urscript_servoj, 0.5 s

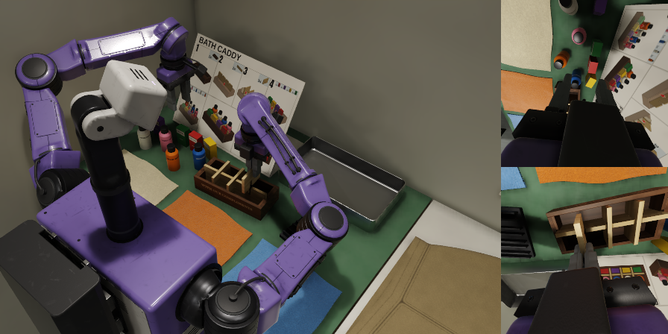R joints 83 7 110 81 -47 -138 -62, 491 39 112, 0 0 -100, -10 99 0, 7. L joints 143 54 47 94 82 112 -98, 504 326 202, 0 0 -100, 100 -2 0, 45. Torso joints 611. Base. Camera -251 -552 1062, 55 45 -70, 63 -78 0
servoj([1.4544, 0.1216, 1.9242, 1.4110, -0.8256, -2.4148, -1.0802]) # right
rq_move(236) # right
servoj([2.4967, 0.9360, 0.8257, 1.6373, 1.4275, 1.9588, -1.7183]) # left
rq_move(133) # left
set_torso([0.611])
set_base([0.000, 0.000, 0.0000])

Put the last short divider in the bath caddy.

servoj([1.4126, 0.1235, 1.9321, 1.4243, -0.8696, -2.4078, -1.0880]) # right
rq_move(255) # right
set_base([0.000, 0.000, 0.0003])
